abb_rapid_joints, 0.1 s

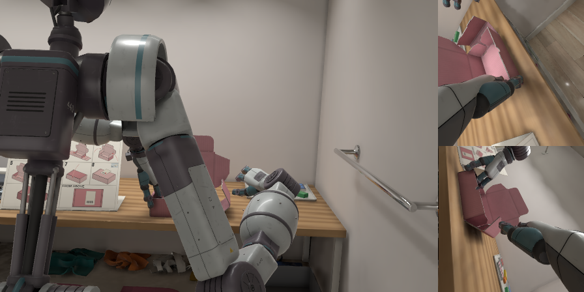R joints 0 21 38 122 79 -43 -82, 539 -514 906, 76 -22 -61, 59 64 50, 29, tips 88 108 107, 43 151 140, 8 162 149. L joints 102 21 -100 111 53 -78 12, 598 -61 864, 24 54 -81, -29 83 47, 29, tips 88 -108 107, 43 -152 140, 8 -162 149. Torso joints 475. Base. Camera -930 -379 1329, 98 1 -17, 2 -100 3
T_ROB_R: MoveAbsJ [-0.2,21.2,37.5,122.2,79.0,-43.1,-82.0], vmax, fine, tool0;
T_ROB_R: g_MoveTo 28.6;
T_ROB_R: Set_thumb [88.5,107.8,106.9];
T_ROB_R: Set_index [42.9,151.5,140.5];
T_ROB_R: Set_middle [8.0,162.2,148.6];
T_ROB_L: MoveAbsJ [102.2,21.5,-99.8,111.2,52.7,-78.3,11.9], vmax, fine, tool0;
T_ROB_L: g_MoveTo 28.7;
T_ROB_L: Set_thumb [88.4,-108.0,106.8];
T_ROB_L: Set_index [42.6,-151.7,140.3];
T_ROB_L: Set_middle [7.9,-162.5,148.6];
Set_torso [475.4];
Set_base [0.0,0.0,0.0];

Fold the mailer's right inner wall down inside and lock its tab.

T_ROB_R: MoveAbsJ [-0.2,21.4,37.3,121.6,78.9,-43.7,-81.8], vmax, fine, tool0;
T_ROB_R: Set_thumb [88.4,108.0,107.2];
T_ROB_R: Set_index [43.1,151.1,140.5];
T_ROB_R: Set_middle [8.0,162.4,148.5];
T_ROB_L: MoveAbsJ [102.1,21.4,-99.8,110.7,53.3,-78.2,11.5], vmax, fine, tool0;
T_ROB_L: g_MoveTo 29.1;
T_ROB_L: Set_thumb [88.1,-108.1,106.9];
T_ROB_L: Set_middle [7.9,-162.3,148.7];
